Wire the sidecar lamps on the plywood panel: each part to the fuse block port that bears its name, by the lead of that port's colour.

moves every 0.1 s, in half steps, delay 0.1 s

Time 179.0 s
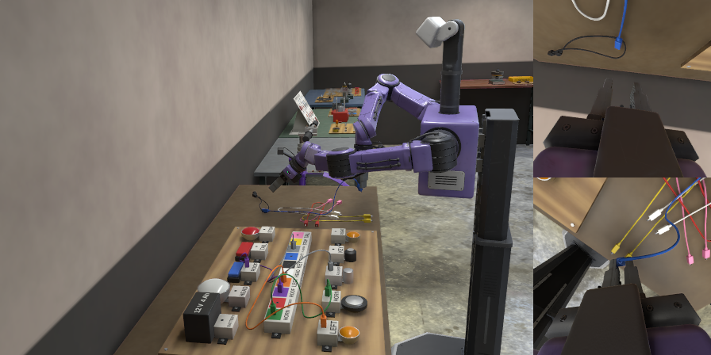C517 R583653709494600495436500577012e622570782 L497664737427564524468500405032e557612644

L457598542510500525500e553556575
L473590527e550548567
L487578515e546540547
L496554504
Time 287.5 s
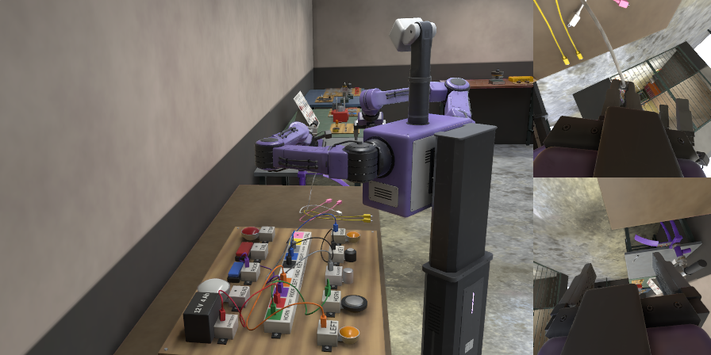C517 R600619761508582557401500513094e679572743 L560635732564569532530438572012e498597635

L474432484543536550500
L472430486542536552500e493458475
L467428489542534555500
L467426492542534555500
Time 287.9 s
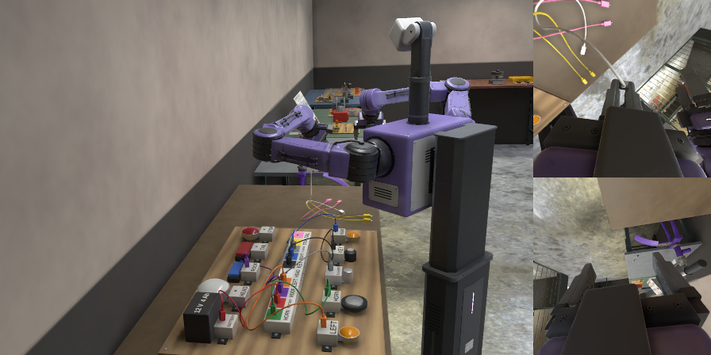C517 R600619761508582557401500513094e679572743 L555622729549577540564437544012e497588630

L464422495541532556500
L463420496540530558500e499460475
L462416498540528558500e499466475
L459412498538528559500e500468476
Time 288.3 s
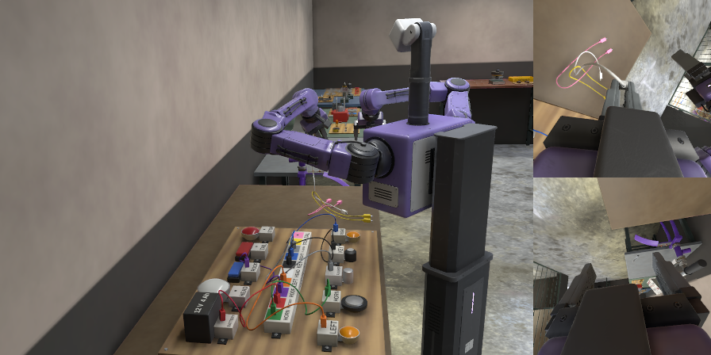C517 R600619761508582557401500513094e679572743 L548608728530580553589457515012e496581626

L457400499538524559500e502466474
L455388499537520558500e503464473
L455368502538510548500e504462474
L455356505537502536500e507462477
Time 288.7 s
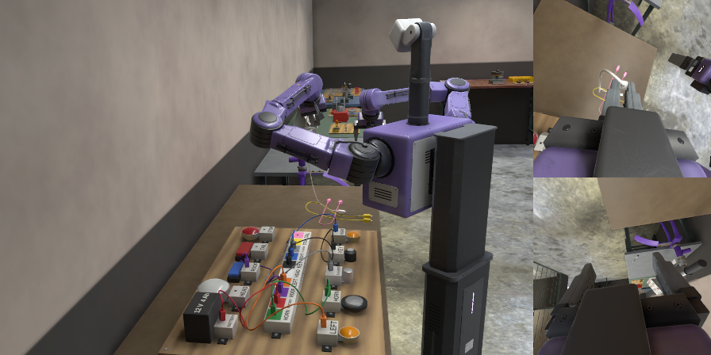C517 R600619761508582557401500513094e679572743 L541588729511572568599489496012e497575621

L453356514534492520500e511464488
L449364524529486504500e514470499
L445374534522482493500e516472512
L442382540521480486500e521472522
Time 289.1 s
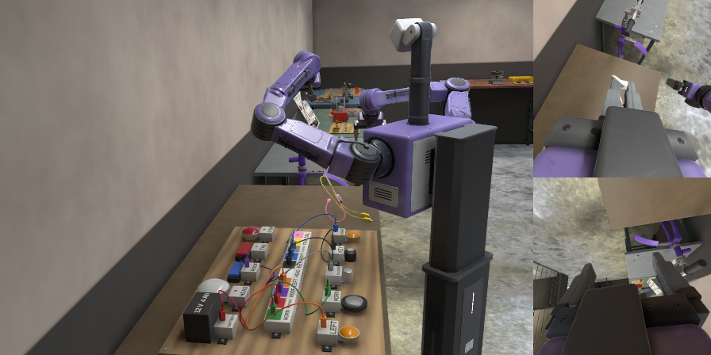C517 R600619761508582557401500513094e679572743 L532564732501559581600497501012e499569620

L440386545519480485500e524472527
L436400547518478484500e527474533
L429446549510478483500e522486536
L422506548501478482500e511504532
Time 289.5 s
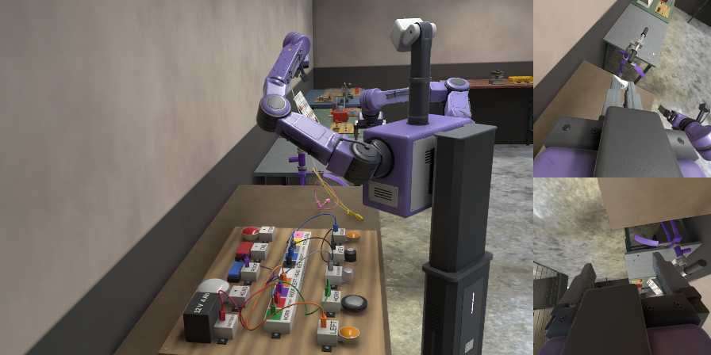C517 R600619761508582557401500513094e679572743 L520546740496551586598486513012e504564626

L424566545489482485500e500524524
L432602536484486488500e492532520
L443620527480490490500e490536517
L454624518478490491500e488536513
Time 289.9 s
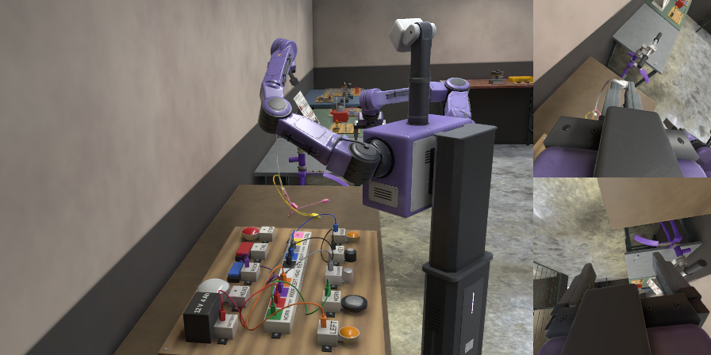C517 R600619761508582557401500513094e679572743 L508561748493559581595479524012e503569630

L481622494476498497500e483534498
L515618465475508507500e475530477
R494502497500498497500 L553602432475518515500e471522455
R486504495501496496500 L579584410477524520500e473512443
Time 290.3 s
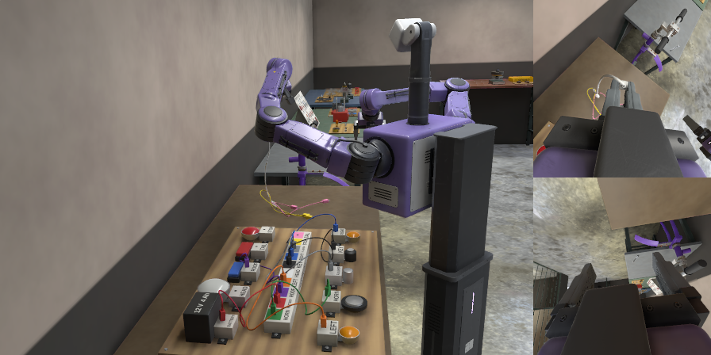C517 R600619762508582557401501513094e679572743 L508582744493570571596485524012e499574627

R464512489501492493500 L597570396477528522500e479502440
R440520486500486492500 L601566392476528524500e485498448
R410532480494476495500 L604568394476528524500e489494455
R386540477489466501500 L603574399476530521500e493496466
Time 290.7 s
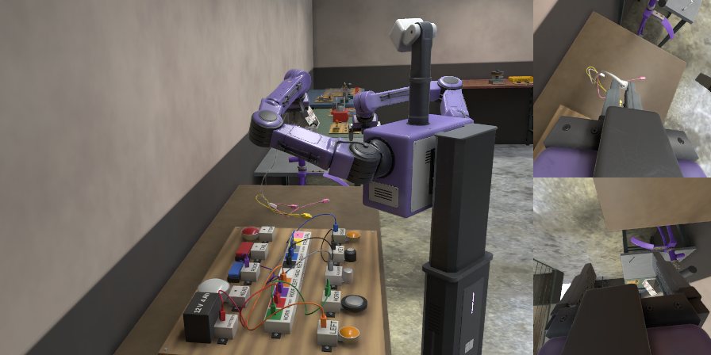C517 R591622759507582557400505505094e669570744 L526594725493578563600501509012e496575617

R376546473485458508500 L604578403477532520500e498496479
R373544474485454513500 L606582404475532518500e499496489
R374544472487450515500 L609586407475532515500e501496501
R374540472491448516500 L610592411474534514500e505494515
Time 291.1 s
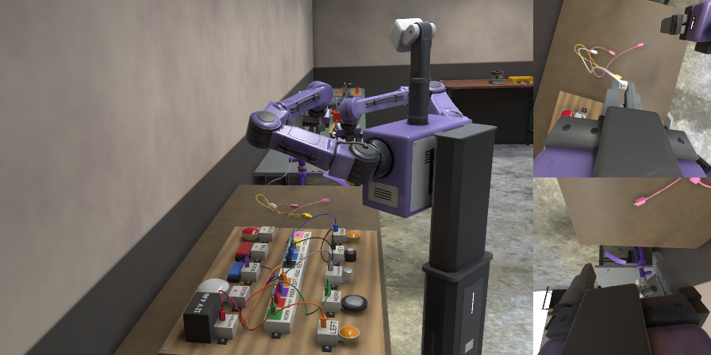C517 R568630755489586549402500479094e656577748 L544609708495585553599513489012e495574614

R376542473495446514500 L609596415473534508500e507500531
R376540473501444514500 L609600418469534504500e509506546
R377538475506444511500 L601608424464530497500
R377538475512444511500 L589616432460526493500
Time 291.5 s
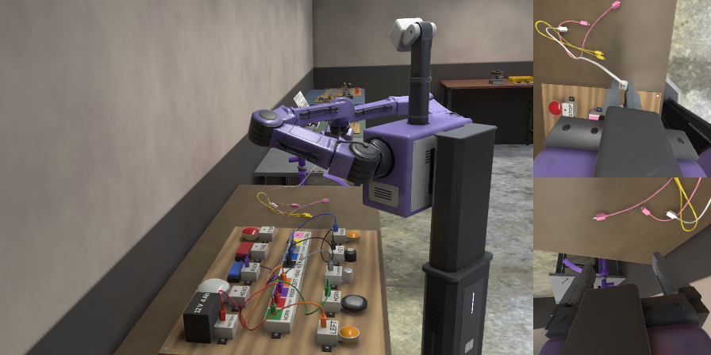C517 R546638750468586541415493448094e645586749 L563627693500593537594513467012e497575621

R379538476517448508500e427542488 L553624456457512494500e513538569
R380538477520454505500e421542483 L520624478459498495500e514546564
R390534478519468503500e420534476 L497602494466490499500e511542550
R407530483514482502500e428526472 L490570499479490500500
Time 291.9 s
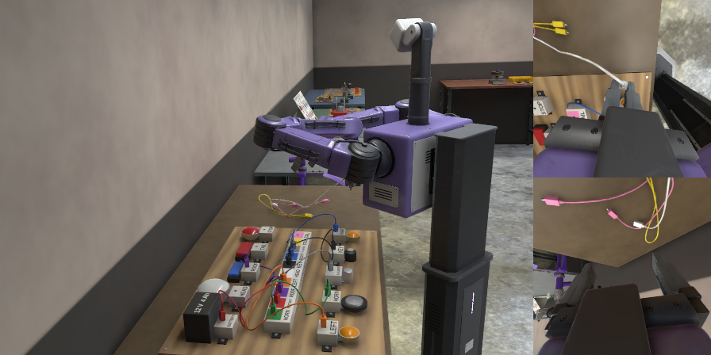C517 R525645746455581538433498426094e631592746 L569649687504599512593501463012e499582633

R434520486 L494534500489496501500
R460512491 L499512499
R480504495
hold
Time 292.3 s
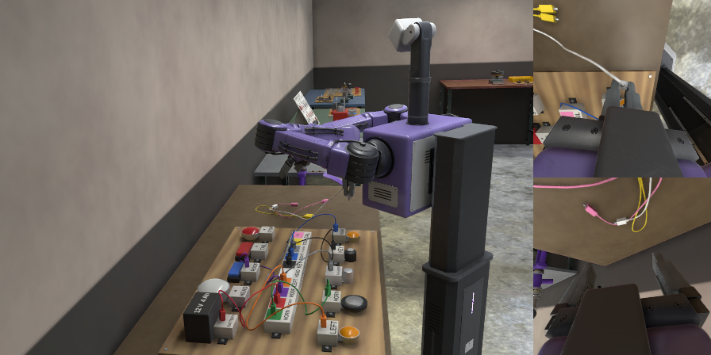C517 R515648744453579540435500424094e622594742 L569653687504600507593499464012e500584635

hold
hold
hold
hold
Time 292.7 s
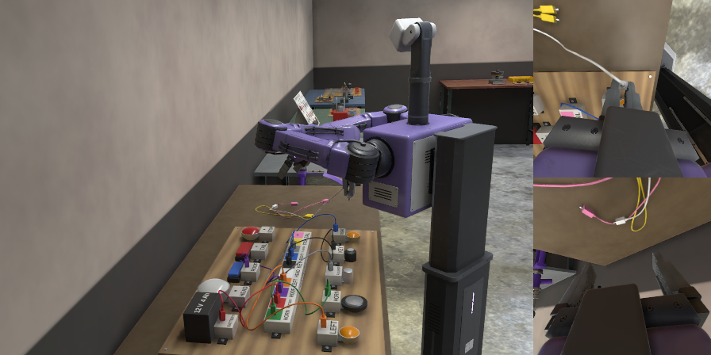C517 R515648744453579540435500424094e622595742 L569653687504600508593499464012e500584635

hold
hold
hold
hold
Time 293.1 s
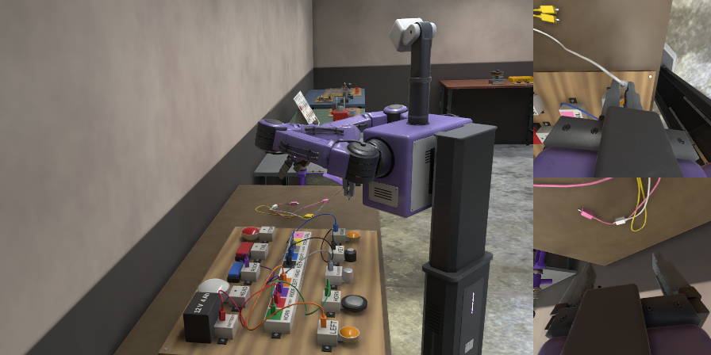C517 R515648744453579540435500424094e622595742 L569653687504600508593499464012e500584635

hold
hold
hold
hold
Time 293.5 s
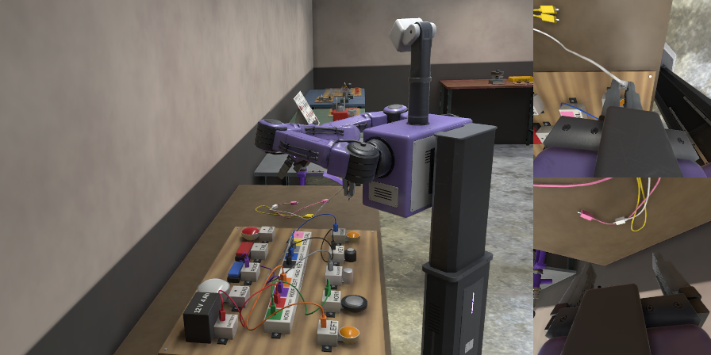C517 R515648744453579540435500424094e622595742 L569653687504600508593499464012e500584635

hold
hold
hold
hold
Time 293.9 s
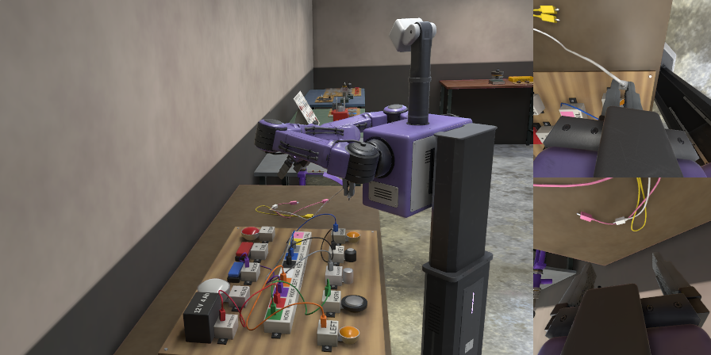C517 R515648744453579540435500424094e622595742 L569653687504600508593499464012e500584635

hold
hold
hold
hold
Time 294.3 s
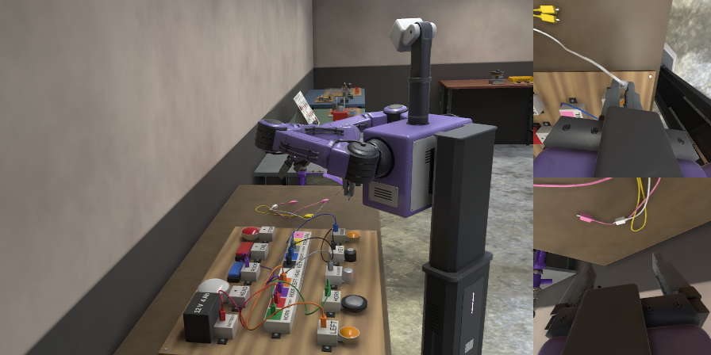C517 R515648744453579540435500424094e622595742 L569653687504600508593499464012e500584635

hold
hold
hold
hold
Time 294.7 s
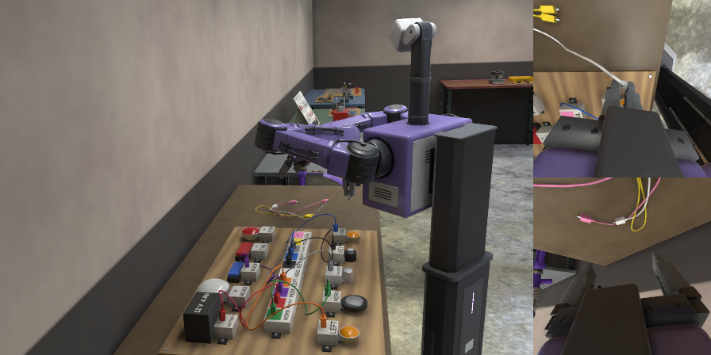C517 R515648744453579540435500424094e622595742 L569653687504600508593499464012e500584635

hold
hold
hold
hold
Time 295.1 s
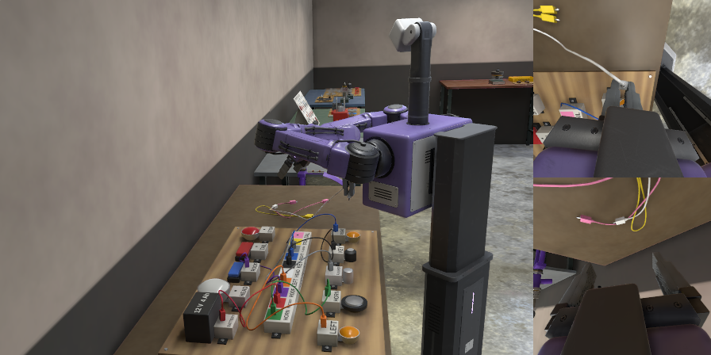C517 R515648744453579540435500424094e622595742 L569653687504600508593499464012e500584635

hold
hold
R486514506500498500460
R468532514503496503460
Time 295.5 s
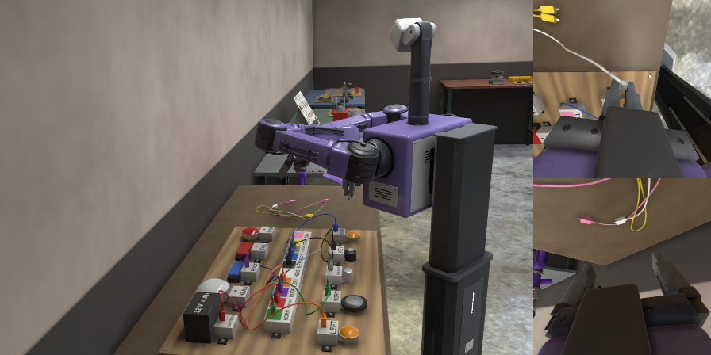C517 R515648744453579540436500424094e622595742 L569653687504600508593499464012e500584635

R437560524508488510460
R414580532511480518460e458564472
R400592536514476521469e454576461
R403592536514478521500e444576449
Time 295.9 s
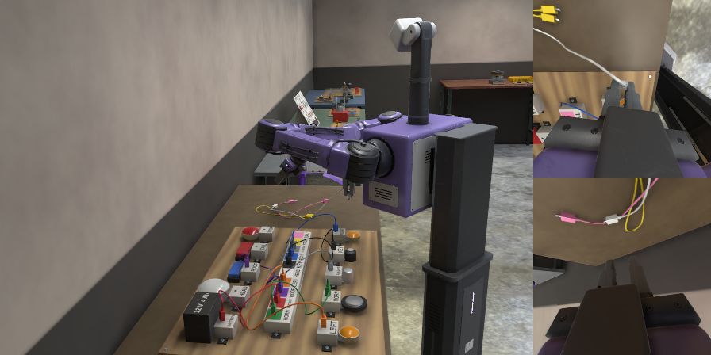C517 R501661750443573538443499418023e614604737 L568653687504600508593499465012e500583635

R417588532511484515500e440566438
R435586524e440560426
R460588515e448556429
R480584507
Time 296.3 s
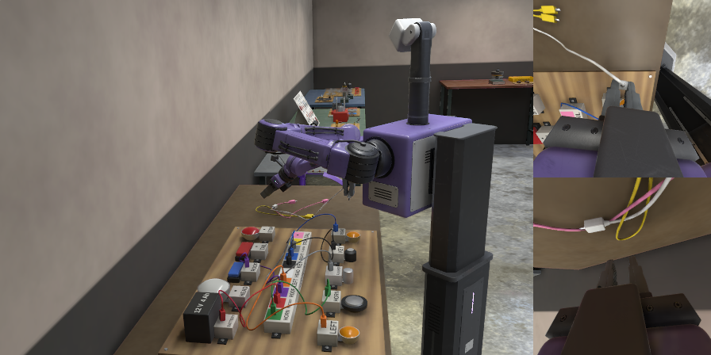C517 R488679754437568537449500414023e604615725 L568653687504600508593499464012e500584635

R494566503
R499540501
R499518501501500501500
hold
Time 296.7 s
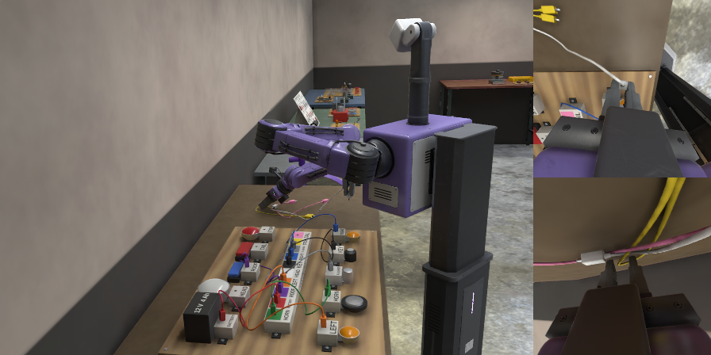C517 R488686755436567537449500414023e600620719 L569653687504600508593499464012e500584635

R500502500
hold
hold
hold
R500500500500500500477
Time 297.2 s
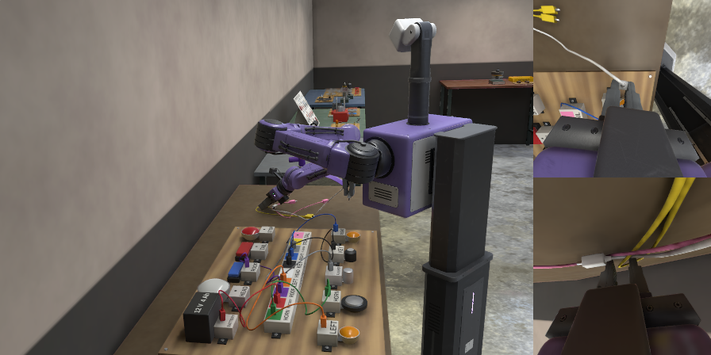C517 R488686755436567538449500414023e600620719 L569653687504600508593499464012e500584635

hold
hold
hold
hold
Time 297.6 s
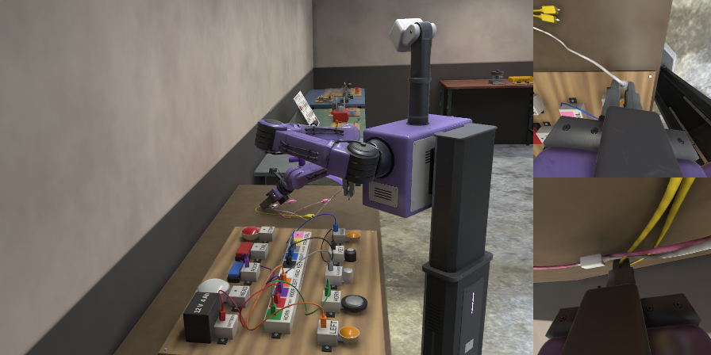C517 R488686755436567538449500414002e600621719 L568653687504600508593499464012e500584635

hold
R502486504 L500496497
R506472511501504501500 L497490494
R519450533503514503500 L491474486500504500500
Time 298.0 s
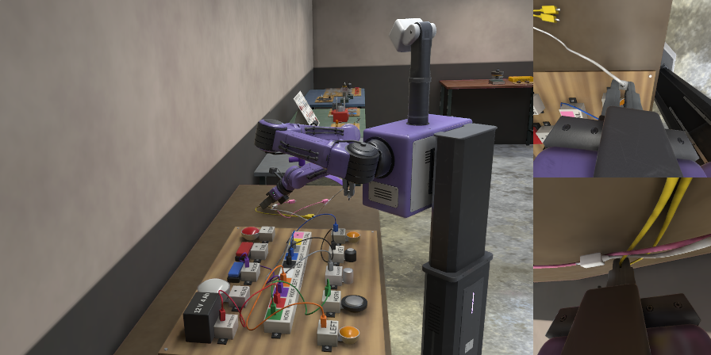C517 R488684755436567538449500414002e601619720 L568652687504600508593499465012e500583634

R531440555505526507500e528472547 L485458478500508500500
R549448583508538510500e533480547 L476436467500518500500
R563468600509546511500e533492538 L471424460500524500500
R572486611510546509500e531498531 L470424459500526500500
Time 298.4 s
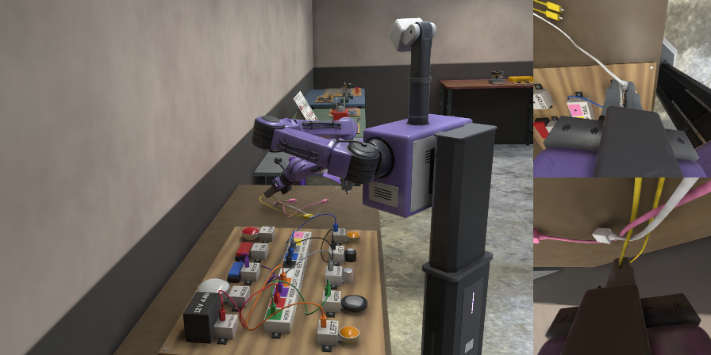C517 R496675768442562553433500426002e607615728 L565643682505600508590499456012e497579626

R570492607509540508500e528502526 L473432464499522501500
R553494581506526505500 L479450476499514501500
R534496549503514503500 L488466484
R514498521
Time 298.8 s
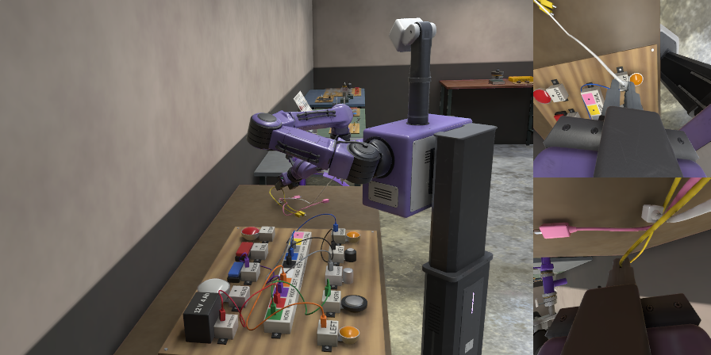C517 R506674784451558565420500440002e611615732 L561633677505600507585500447012e495576617

L498494496
hold
hold
hold
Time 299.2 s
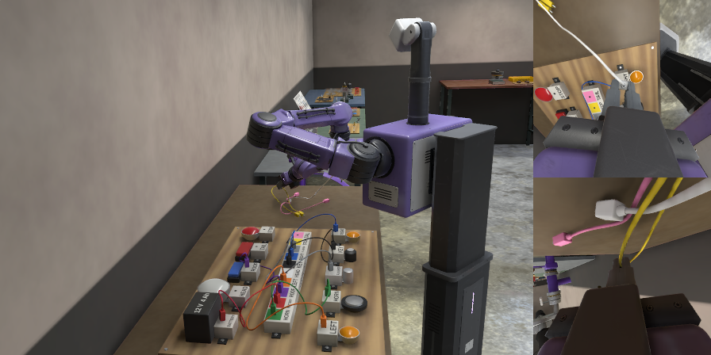C517 R506674784452558566420500441002e611615732 L560632676505600507585499447012e495575617

hold
hold
hold
hold
hold
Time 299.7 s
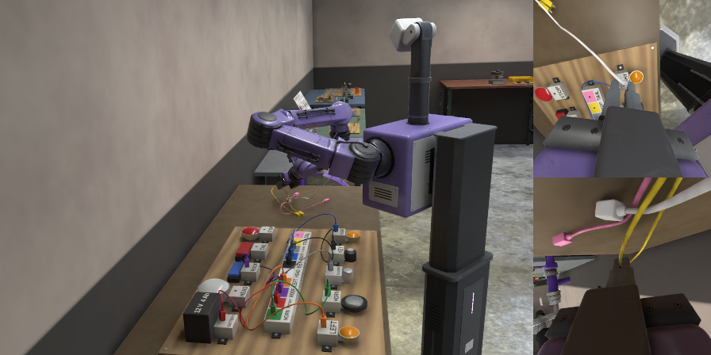C517 R506674784451558566420500441002e611615732 L560632676505600507585499447012e495575617

L497488506503500500500
L494472513510498498500
L486438530522492493500e496496469
L480406546533484487500e492498452
L473378559543480480500e490504445
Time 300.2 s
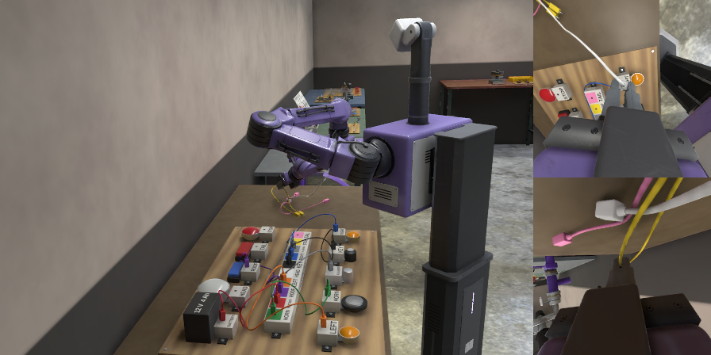C517 R506674784451558566420500441002e611615732 L559625680507599515586502450012e495575612

L471364568548478474500e492504447
L468358574551480473500e495504458
L464356578548480476500e499498475
L460358580546480482500e502492491
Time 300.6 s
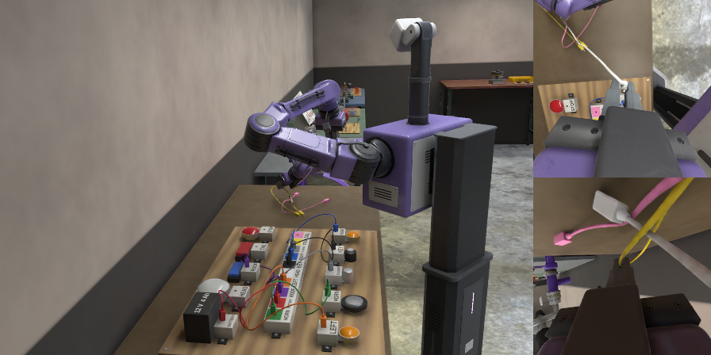C517 R506674784451558566420500441002e611615732 L554601692517588544592501462012e494575605

L454358583543480488500e506484508
L452360583538480491500e512474522
L451364580532478494500e517468532
L457382571525478493500e519466533
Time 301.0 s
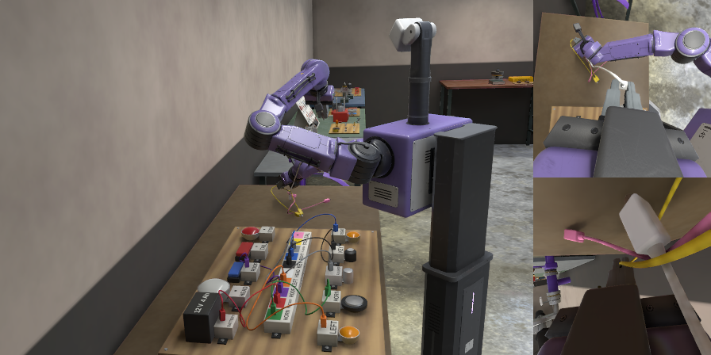C517 R506674784451558566420500441002e611615732 L545576707517573566596501474012e495571607

L465404560520478493500e517470532
L474430544513484495500e514478526
L482450529
L489474515503498500500
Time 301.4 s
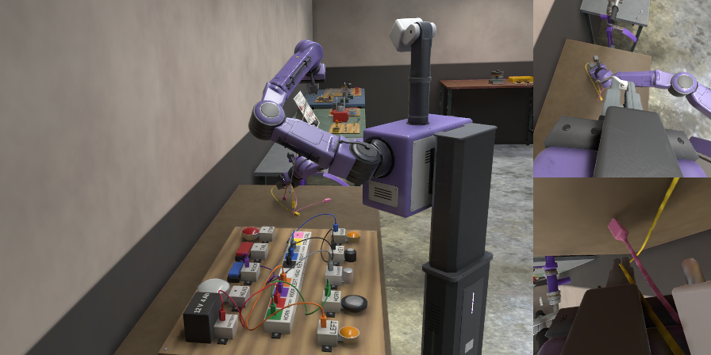C517 R506674784451558566420500441002e611615732 L539559717512565575599500485012e498566613

L495488506
R500500500
hold
hold
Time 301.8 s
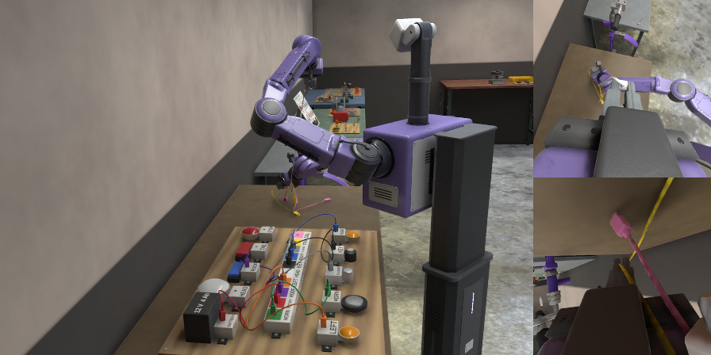C517 R506674784451558566420500441002e611615732 L538557718511564576599500485012e499566613

hold
hold
hold
hold
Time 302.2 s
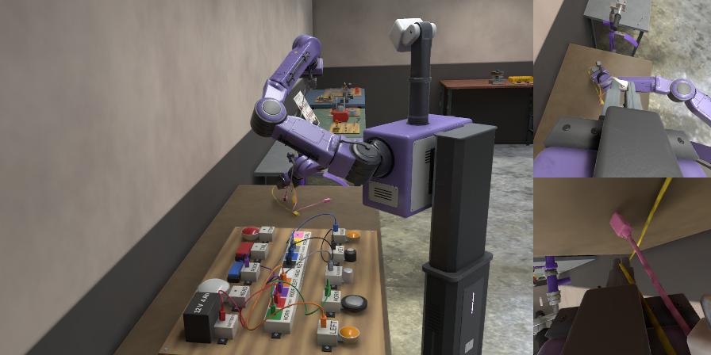C517 R506674784451558566420500441002e611615732 L538557718511564576599500485012e499566613

hold
L501496499
L503492497
L504488493
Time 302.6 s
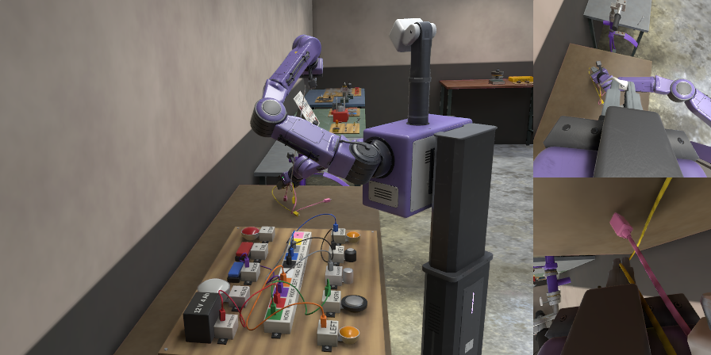C517 R506674784451558566420500441002e611615732 L538557718511564576599500485012e499565613

L504486493
L504486493
L503486494
L503486494
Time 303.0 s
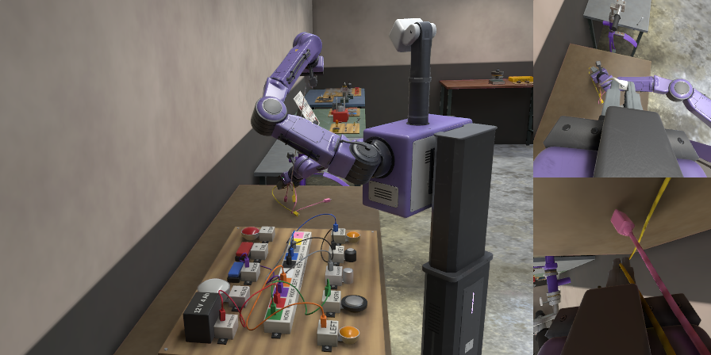C517 R506674784451558566420500441002e611615732 L539555717511564576599500485012e499564613

L503486494
L504486493
L504486493
L504486493
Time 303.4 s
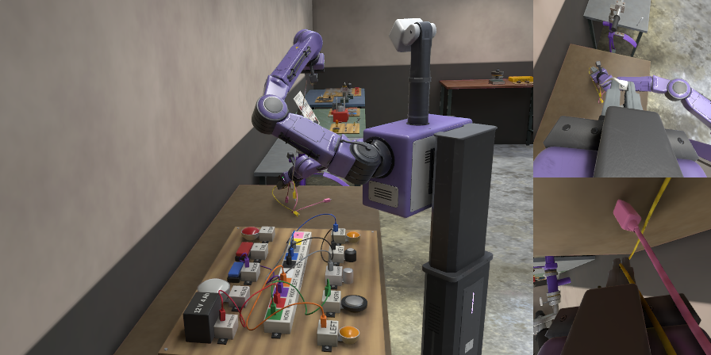C517 R506674784452558566420500441002e611615732 L539552716511565576599500485012e500563613

L504488493
L504488493
L504488493
L501486493
